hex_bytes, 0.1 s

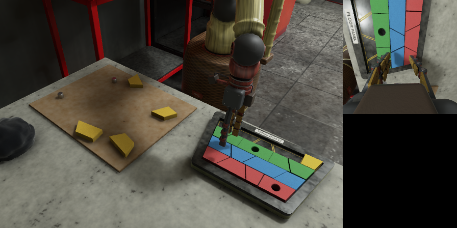R 189 608 637, -4 100 -8, -54 -10 -84, 60. Base. Camera 709, 1 64 77, 100 -2 0

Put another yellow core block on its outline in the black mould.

6DD87080B80E7FC7F18C6800800800
